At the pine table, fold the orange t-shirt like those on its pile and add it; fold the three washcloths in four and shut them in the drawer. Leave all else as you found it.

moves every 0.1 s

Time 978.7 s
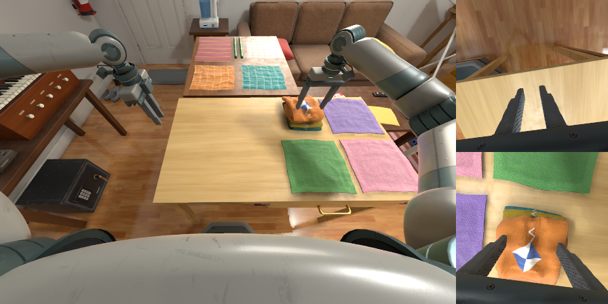C558 R593621385500600501400500501100e631566310 L429613359514599500501500600031e357533302 E500557

R500512482
R500515484
R500518488
R500519491
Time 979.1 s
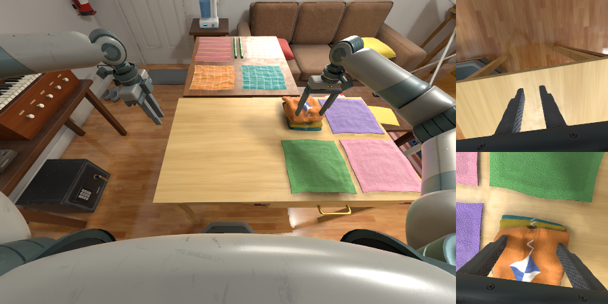C558 R593627380500600501400500500100e634569306 L429613359514599500501500600031e357533302 E500557

R500519494
R500517496
R500512497
hold
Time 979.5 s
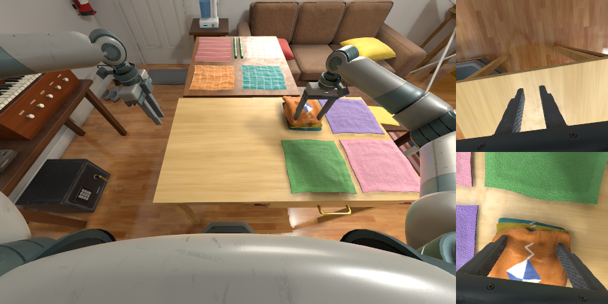C558 R593632379500600501400500500100e635572305 L429613359514599500501500600031e357533302 E500557

hold
R500499499
R500495499
R500489499
R499483499
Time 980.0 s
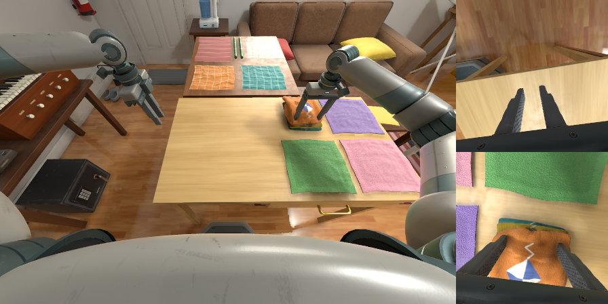C558 R593631379500600500400500500100e635572305 L429613359514599500501500600031e357533302 E500557

R500478499
R500476500
R500474499
R500475499
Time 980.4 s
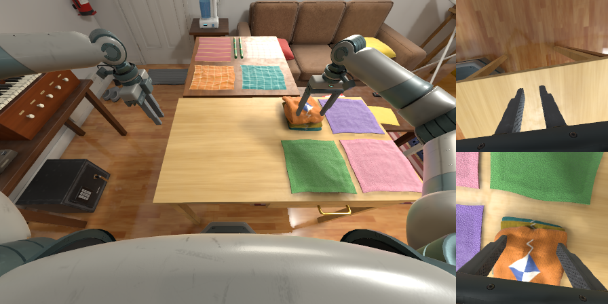C558 R593624379500600501400500501100e635569305 L429613359514599500501500600031e357533302 E500557

R500476499
R500478499e498489505
R500482499e498490505
R500488499
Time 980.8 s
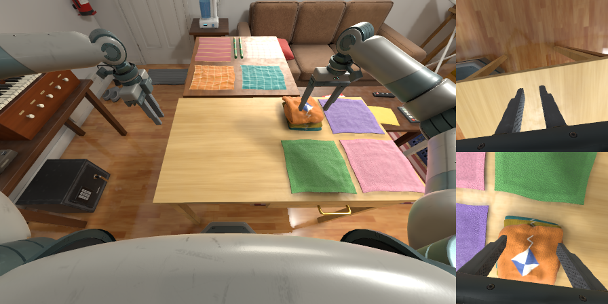C558 R593616379500600501400500501100e635565306 L429613359514599500501500600031e357533302 E500557

R500494499
hold
hold
hold
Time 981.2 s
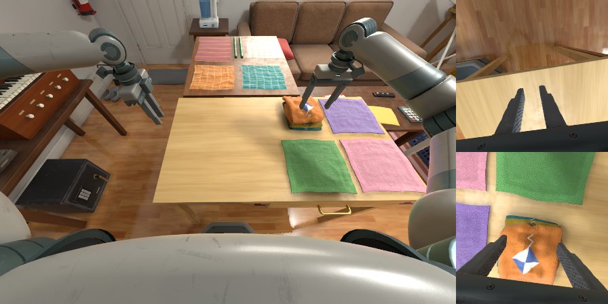C558 R593615379500600500400500501100e635564306 L429613359514599500501500600031e357533302 E500557

L508499502500500498504
L517499506500500497508
L526500509500500496500
L531500511500500496504
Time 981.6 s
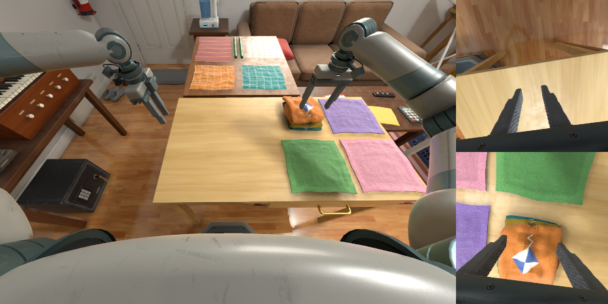C558 R593615379500600500400500500100e635564306 L435613361517599500501500600043e359533305 E500557

L535500512500500495500
L537499513500500495504
L539500514500500494500
L541500514500500494504e523505522
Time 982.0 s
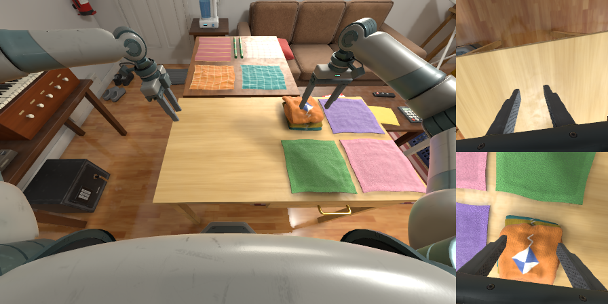C558 R593615379500600500400500500100e635564306 L448613366523597500501500600051e366535312 E500557

L543501515500500493500e526505523
L544501516501500493504e526505522
L546502517501500493500e527509522
L547502517500500492505e529509522
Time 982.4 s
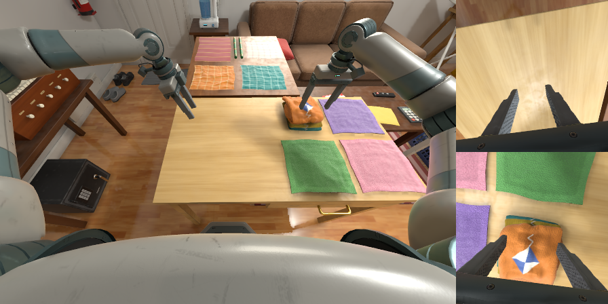C558 R593615379500600501400500500100e635564306 L463615372530595500501500600060e374537319 E500557

L548502518500500492500e532512523
L548502519500500492504e531514521
L549503519501500492500e533515521
L549504519501499492504e534516520
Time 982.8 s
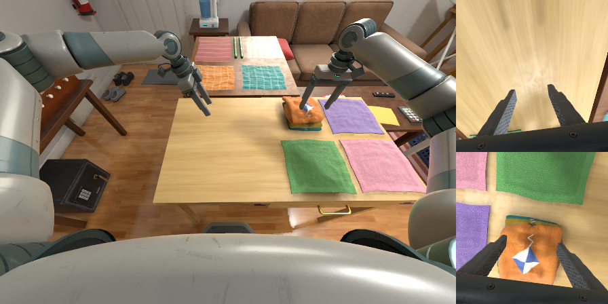C558 R593615379500600501400500500100e635564306 L480616378539592499501501600068e385541326 E500557

L549505519501499492500e535517519
L549504519501500492504e536518518
L548504519501500491500e535519516
L547505518501500491504e536521515
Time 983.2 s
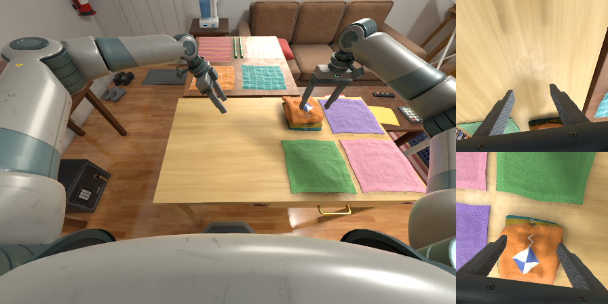C558 R593615379500600501400500500100e635564306 L497618385547588499501500600076e397546332 E500557

L546507518500499492500e535521512
L546506518500500492504e537521511
L544507518500500492500e538522510
L543506518501500492504e538520509
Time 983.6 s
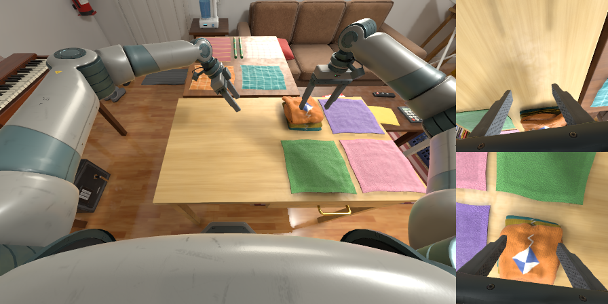C558 R593615379500600501400500500100e635564306 L513620392555583499501501600084e409553337 E500557

L541506517501499492500
L539506516501499493504
L537506515501499493500
L536506514501500493504
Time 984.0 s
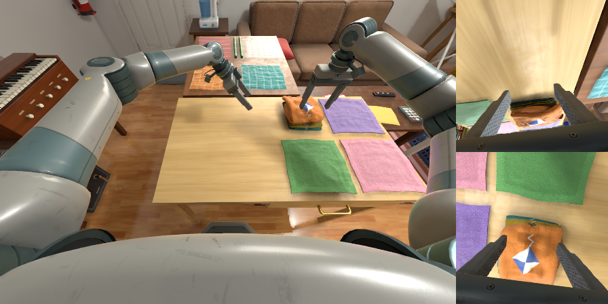C558 R593615379500600501400500500100e635564306 L526622397562578499501500600092e421558339 E500557

L534507513501500493500
L531507513500500494505
L529506512500499495500
L526506511500499495504
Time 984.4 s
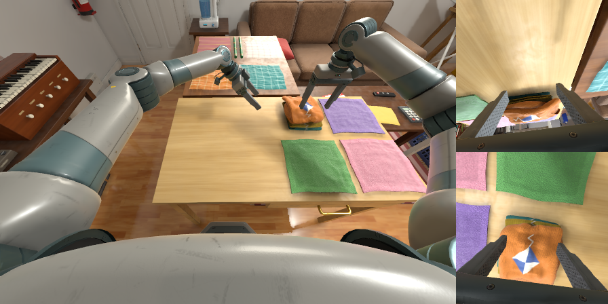C558 R593615379500600500400500500100e635564306 L537625402567574499501501600101e434565339 E500557

L524505509501499495500
L520504508501500496500e532508497
L513502505501500497500e524504498
hold
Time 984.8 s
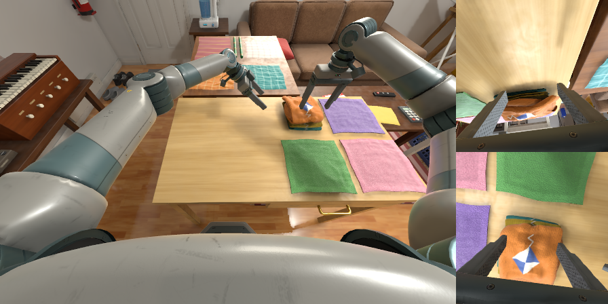C558 R593615379500600500400500500100e634564306 L544627405571571499501500600101e443568339 E500557

hold
hold
hold
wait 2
L498498498
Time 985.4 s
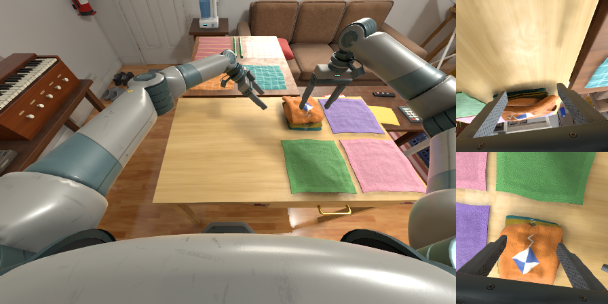C558 R593615379500600500400500500100e634564306 L544627405571571499501500600101e444568339 E500557

hold
hold
hold
hold
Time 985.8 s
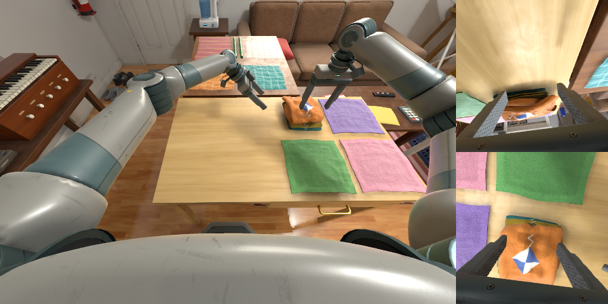C558 R593615379500600500400500500100e634564306 L544627405571571500501500600101e443568339 E500557

R496498501500497500495 L496497498500499502495
R493498503501493500490 L492495497500499503490
R490498505501489500500 L489493496501499504500
R488498506502487500496 L487493495501499505495
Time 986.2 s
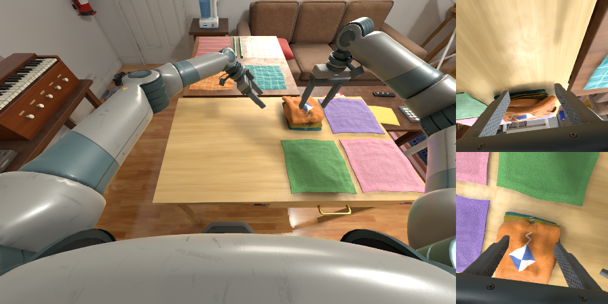C558 R591615380500600501400500494090e633564307 L542626405569573500500500600091e441566339 E500557

R487498507502485501500 L487492495501499506500
R486498507502484501495 L485491496500499506495
R486498508502483500500 L485491495500499507500
R485498509502482500495 L483491495501499507496
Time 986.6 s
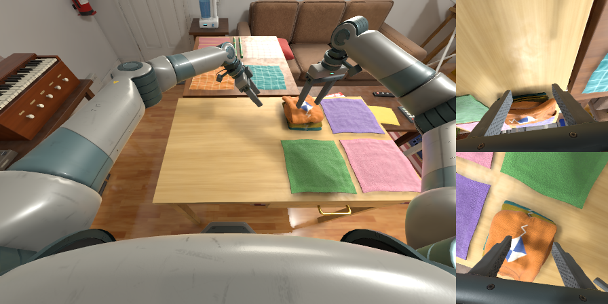C558 R586614383499600503404500473076e631564309 L537623404562578502498499600076e437562340 E500557

R483497509502481500500 L482490496501499508500
R482497510502480500495 L481491495501499508495
R482497510503479501500 L481491496501498508500
R482498511503478501495 L480491495501498508495e493480501
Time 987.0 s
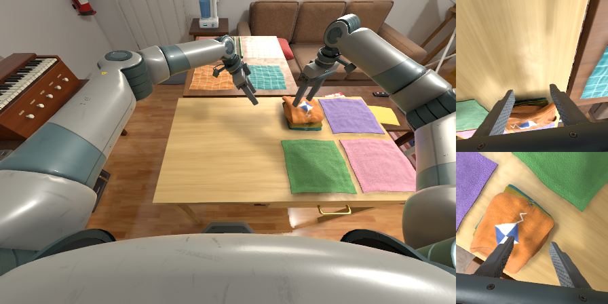C558 R581614387497600505413500450066e628564313 L531621403555583504496497600066e433555340 E500557

R482498511503478501500 L480491495501498509500
R482497511503478500495 L480490495501499509495
R481497511503478500500 L479491496501499509500
R481497511503477500496 L478491496501498509496
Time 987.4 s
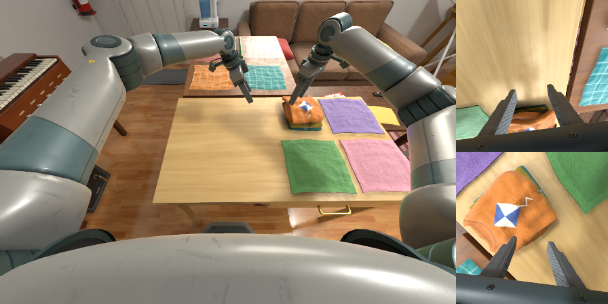C558 R575614391495600507429502429057e624564316 L524618401546589506495495600057e430548340 E500557

R481497511503477501500 L478492496501498509500
R481497511503477501495 L479492496501498509495
R481498511503478501500 L479492496500499509500
R481498511503478500495 L479493497500499509495
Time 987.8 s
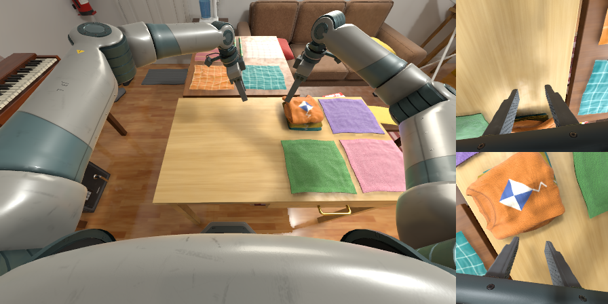C558 R569613395492599509451504413047e620563319 L517615401536593508494494600047e428542340 E500557

R481498510503478500500e486497510 L479493497501498509500
R482498510503479500495e486496510 L480494497501498509495e503485499
R483497509503480501500 L481493497501498508500
R484497509503481501496 L481494497501499508495
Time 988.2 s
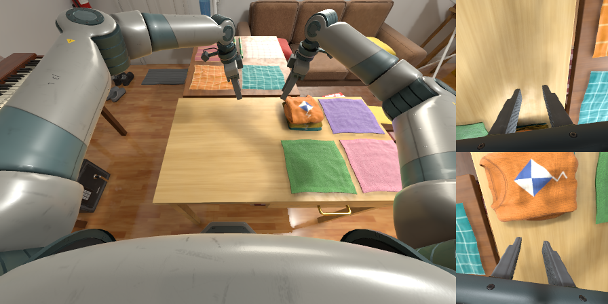C558 R563613399489599510474506404038e616562322 L511614400526596510492492599037e428537339 E500557

R485497508502482501500 L482495498501499507500
R485498508502483500495 L482496498501499507495
R486498508502484500500 L484496498500499506500
R487498507502485500495 L485496498500499506496
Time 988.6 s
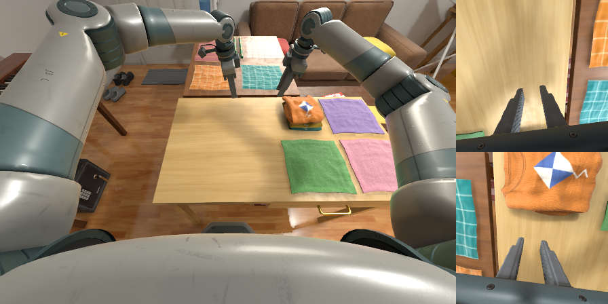C558 R558613402487599509494508401028e612562324 L505613400518598511492491599028e427533339 E500557

R489498506502486500500 L487496498500499505500
R490498505502488500500 L489497498501499505500
L492498499
R496498501
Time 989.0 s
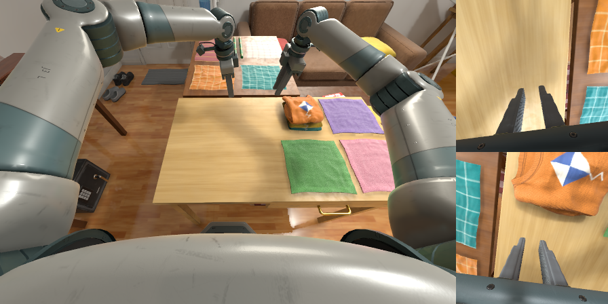C558 R555612404485599509507510401028e609561326 L502612400513598512491489599029e427531339 E500557

hold
hold
hold
B501499500
B502493499
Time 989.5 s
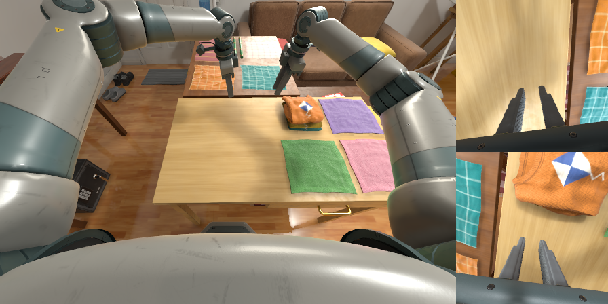C558 R555612404485599509507510401028e609561326 L502612400513598512491489599029e427531339 E500557

B503484498
B505474497
B507465496
B508458495
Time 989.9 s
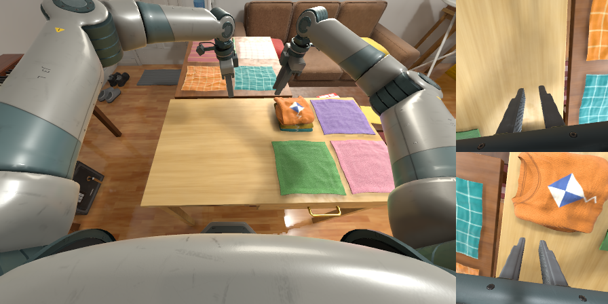C558 R556612404486599509507510401028e607561326 L502612400513598512491489599029e425531338 E500557

B509452495
B511446494
B512441494
B512437493
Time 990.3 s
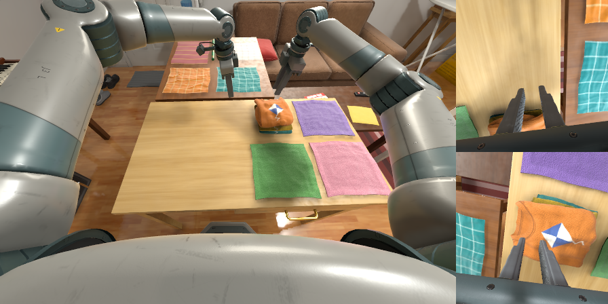C558 R555612404486599509507510401028e606561326 L502612400513598512491489599029e424531338 E500557

B513434493
B513433492
B513432492
B513432492
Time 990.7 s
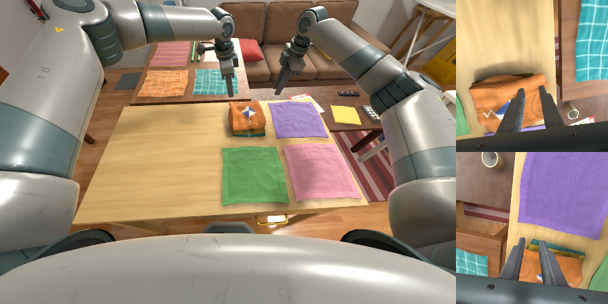C558 R555612404485599509507510401028e605561326 L502612400513598512491489599029e423531338 E500557

B513433493
B513436493
B512440493
B511446494
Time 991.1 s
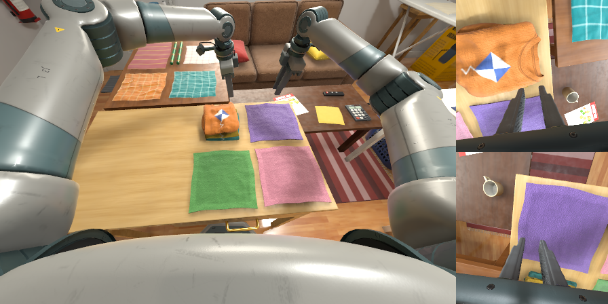C558 R555612404485598509507510401028e605561326 L501612399513598512491489599029e423531338 E500557

B509452495
B508458495
B507465496
B506473497
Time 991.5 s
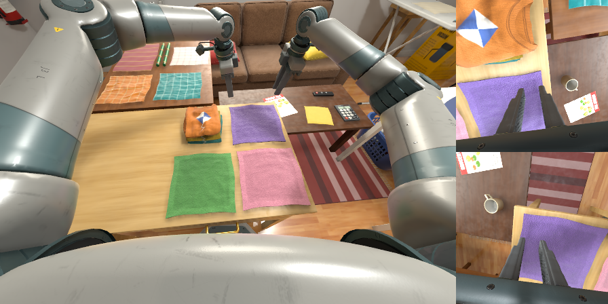C558 R555612404485598509507510401028e606561326 L501612400513598512491489599029e424531338 E500557

B504481498
B502490499
hold
hold
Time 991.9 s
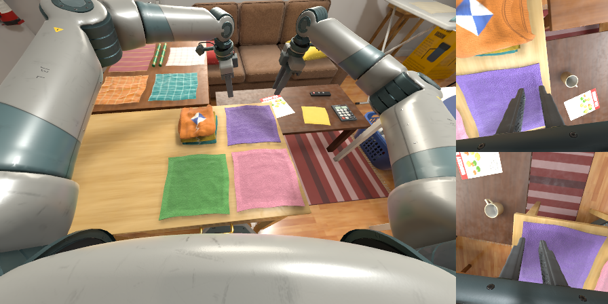C558 R555612404485598509507510401028e608561326 L501612399513598512491489599029e426531339 E500557

hold
hold
hold
hold
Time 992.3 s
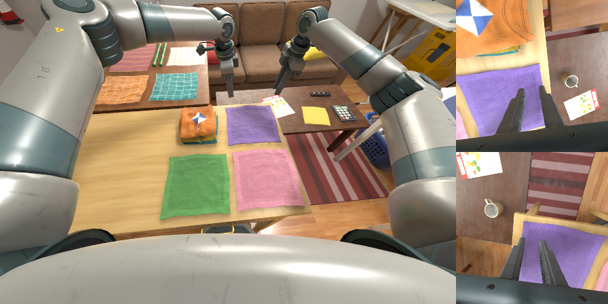C558 R555612404485598509507510401028e609561326 L502612400513598512491489599029e427531339 E500557

hold
hold
R496504500499500499500 L499504501499500500500
R493509502498500498500 L501510502498500501500
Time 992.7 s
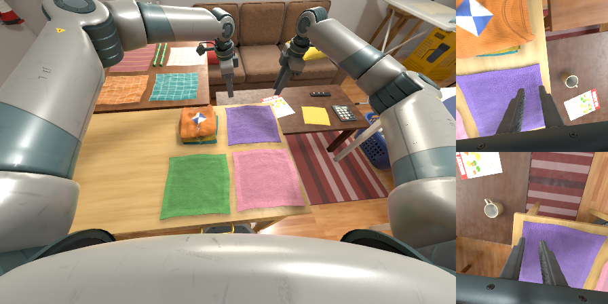C558 R555613404486599509507510401028e609561327 L502613400513599511491490599029e427531339 E500557

R491515504498500498500 L501516504497500502500
R490518505498500498500 L501519505497501502500
R490520505498500498500 L501520505497500502500
R489521504497500498500 L501521505497500502500
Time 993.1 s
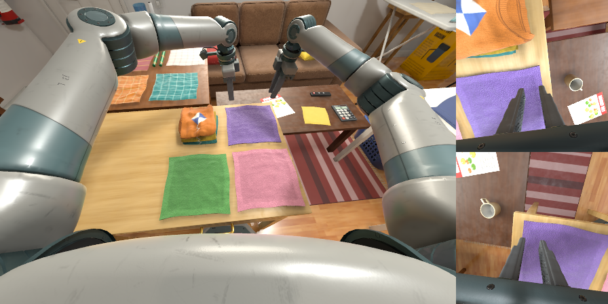C558 R552620406488599506507506400028e603563329 L502619402511599507492494599029e432537340 E500557

R490522504497500498500 L501522504
R491523503497500497500 L501523504498501501500
R493523503498500497500 L500524503498501501500
R494522502498500497500 L500523502497500502500
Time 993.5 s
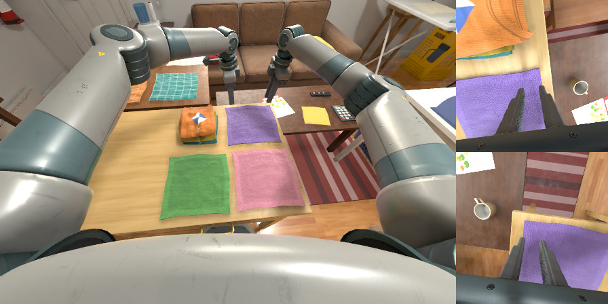C558 R549627407491600502507503400028e596566331 L503627403509599504492497600029e438543340 E500557

R495522501498500498500 L500523501497500502500e522518500
R497521500498500498500 L500522501497500502500
R498521500 L500521500
R498519500 L499520500
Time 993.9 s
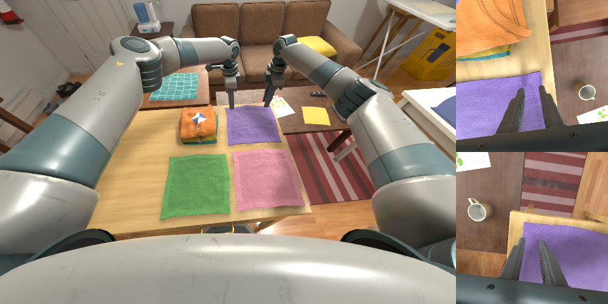C558 R548636408493600499508500400028e592569332 L503636404507600500493500600029e444549340 E500557

R499518499 L499518500
R498517498 L499517499
R499515499 L499514499
R499512499 L499512498
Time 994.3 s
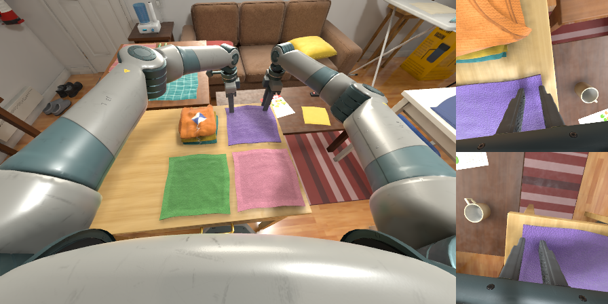C558 R548642408493600500508500400028e590573332 L503642404507600500492500600029e445553340 E500557

R499507499 L499508498
hold
R499502497 L500502497
R500502496500500500492 L500502496500500500492
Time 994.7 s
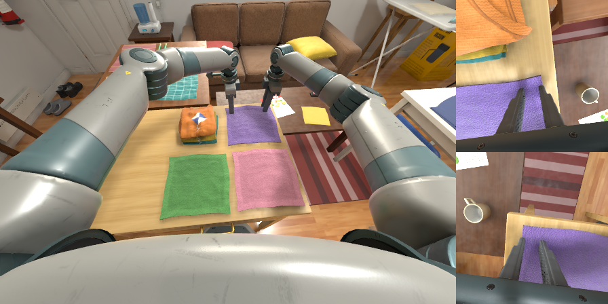C558 R548643409493600500508500400028e590573332 L503643405507600501492500600024e445554340 E500557

R500502495 L500502495
R500502494499500500490 L499502494500500500494
R500502493 L499502492
R500502491499500500497 L499502491
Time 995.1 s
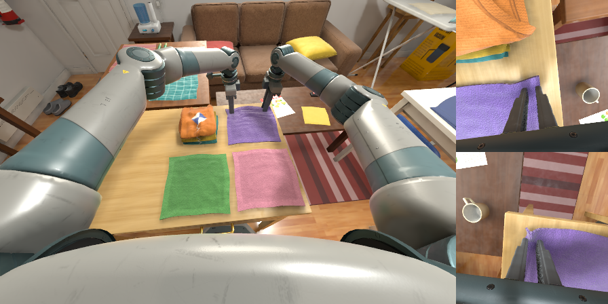C558 R548643407493600500508500400015e591574332 L503643403507600501493499600016e444554340 E500557

hold
hold
hold
R500502497500500500493 L500502497499500500492
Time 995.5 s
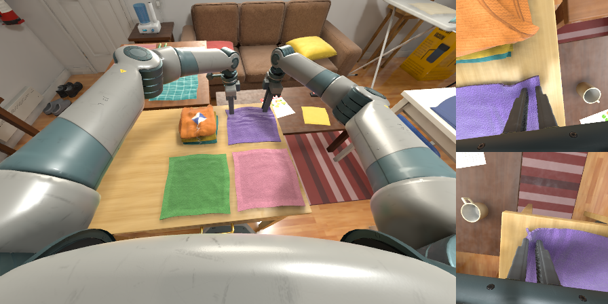C558 R548643406493600499508500400009e593574331 L503643402507600501493499600016e443553341 E500557

R500502497500500500493 L500502497499500500492
L500502497500500500492
L500502497500500500495
hold
